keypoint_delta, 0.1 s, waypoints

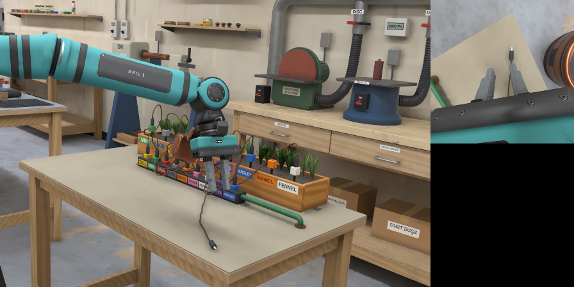R 32 361 1142, 18 93 -31, -87 0 -49, 28. Camera 505, 1 22 98, 100 -6 0

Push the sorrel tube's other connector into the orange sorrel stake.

R500551480490499488484499501
